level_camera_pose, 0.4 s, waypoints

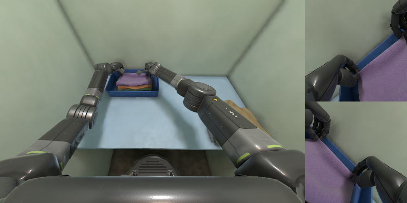R -38 516 655, -10 94 33, -25 -35 90, 0, tips 13 44 123, 23 58 126, 4 59 126, -13 50 122, -28 53 109. L -243 518 662, 6 95 32, -16 32 -93, 0, tips 16 -45 122, 20 -59 125, 4 -59 126, -12 -53 122, -27 -55 109. Base. Head 0 52. Camera 593, 0 81 59, 100 0 0
R491629414490594533475465590000t500500500i500500500m500500500r500500500l500500500 L439629415506595532484532407000t500500500i500500500m500500500r500500500l500500500 B500500500 E500500

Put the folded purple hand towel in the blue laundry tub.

Rt506529485i497480491m500488494l500501500 L439629416506595532483533407000t503476488i500518493m501510496
